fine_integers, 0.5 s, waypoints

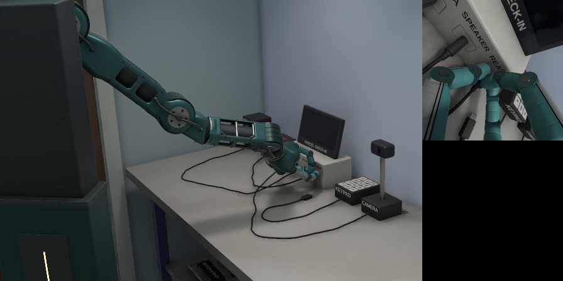R 476 -510 57, 54 -65 -52, -50 -76 43, 7, tips 0 -13 149, -8 -4 138, -12 7 150. Base. Camera -1394 -710 799, 92 24 -32, 23 -97 -7
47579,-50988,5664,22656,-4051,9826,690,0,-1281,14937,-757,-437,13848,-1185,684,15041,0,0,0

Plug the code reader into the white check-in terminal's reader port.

47068,-50322,6609,22523,-3914,9979,3846,0,-2632,15293,2626,1577,15373,-2262,1350,15298,38,0,9
